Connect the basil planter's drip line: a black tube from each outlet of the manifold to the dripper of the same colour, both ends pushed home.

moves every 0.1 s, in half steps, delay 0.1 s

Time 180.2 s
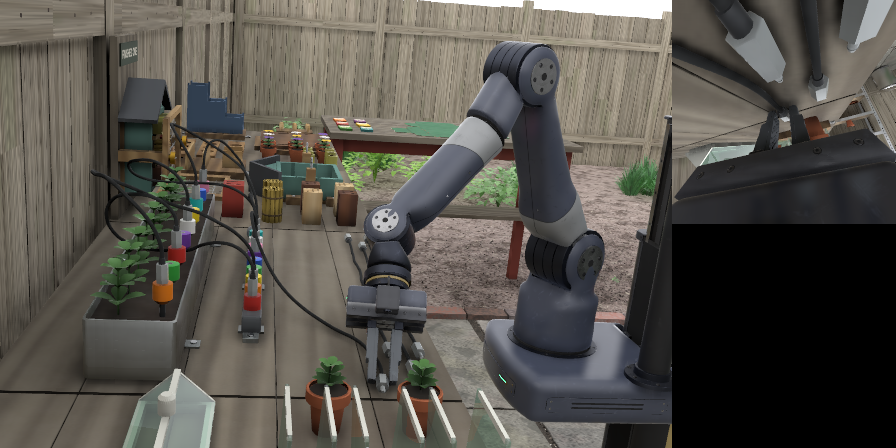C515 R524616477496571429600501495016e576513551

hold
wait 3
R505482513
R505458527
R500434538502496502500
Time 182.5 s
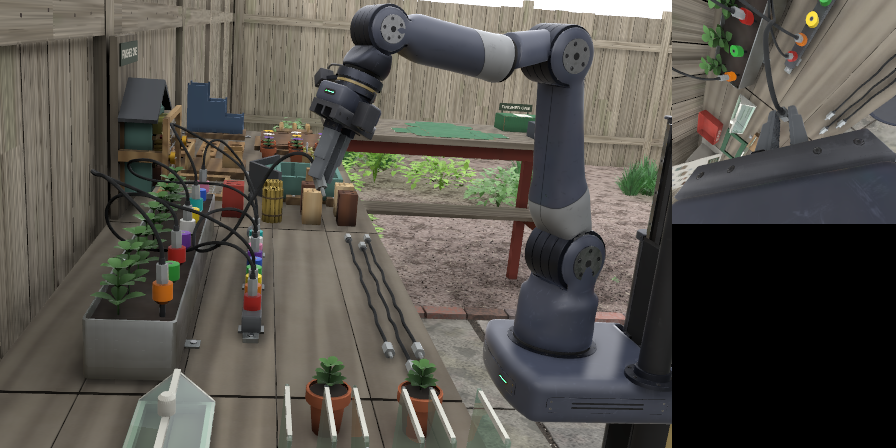C515 R493553517464592482546534582015e591505564

R408476561529468533500
R397484562529468533500
R393488566529468535500
R391494566529468535500
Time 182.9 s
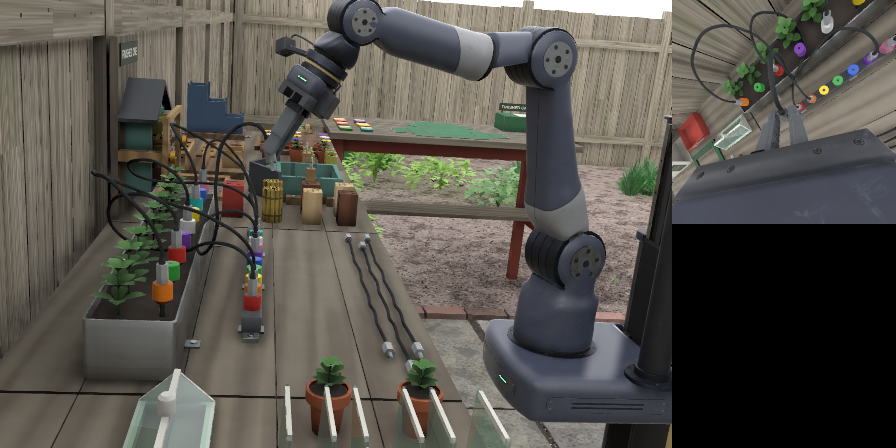C515 R475548528448585490520524595015e585507564

R396502560527470531500
R413526546522476524500
R435554530514484517500
R459570512
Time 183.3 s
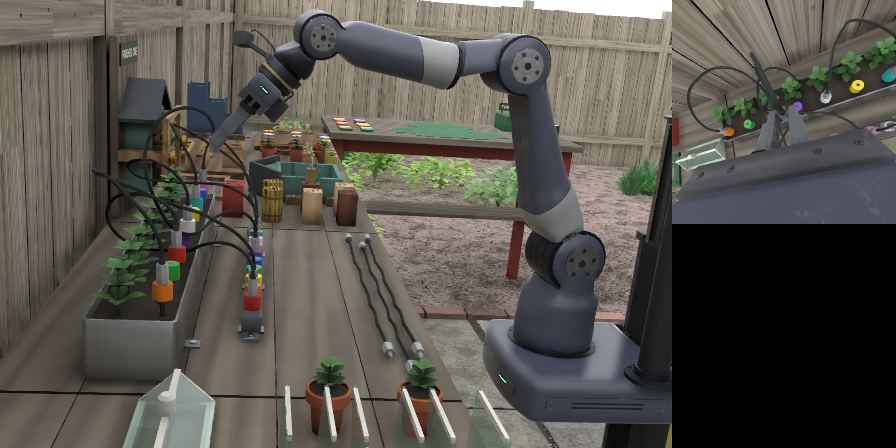C515 R453550541433574493494505600015e575510565

R478574502
R484576498
R484572498
R488560499
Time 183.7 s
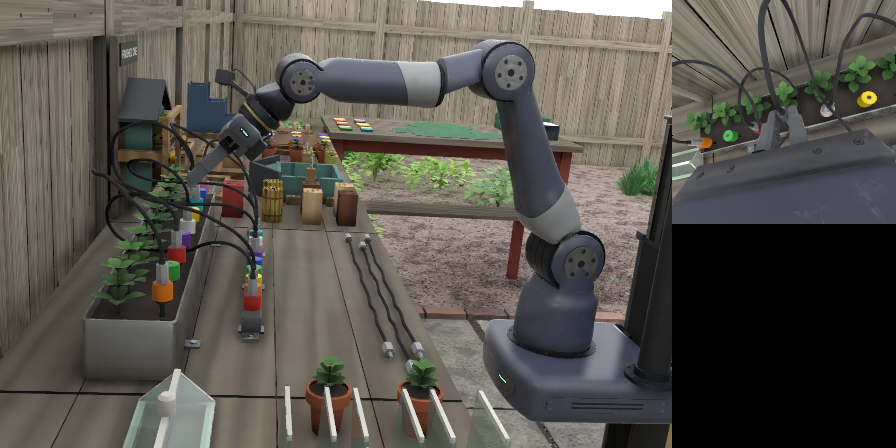C515 R446566543431572492491502600015e570513565

R492542499
R496522502
R500506502
R502500500
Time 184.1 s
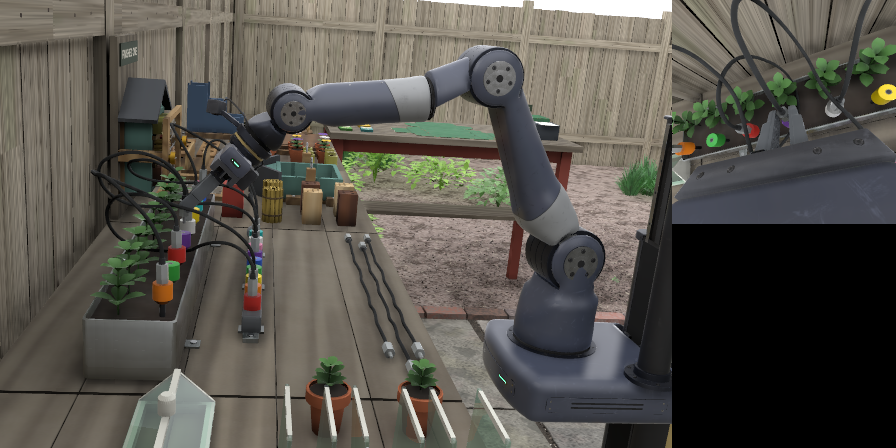C515 R444576542431572492491502600015e566516564

hold
hold
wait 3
R504498502
hold
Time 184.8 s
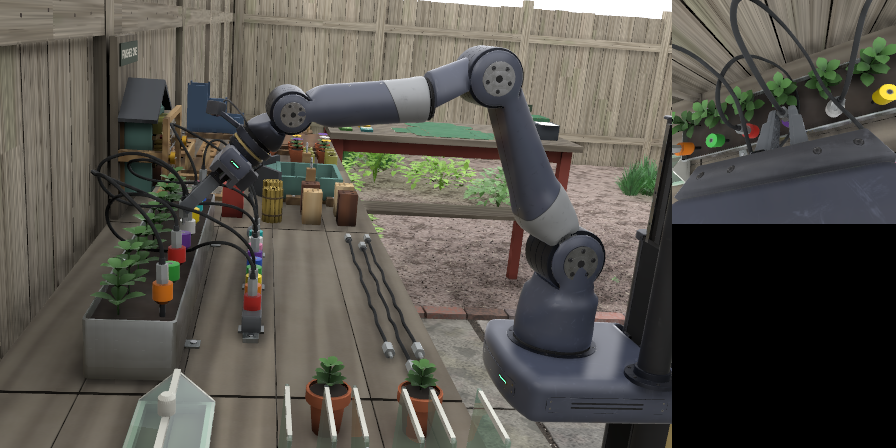C515 R444577542431572492491502600015e566516564

hold
hold
R500500502500500502500
R498504502500500504500
R498508500
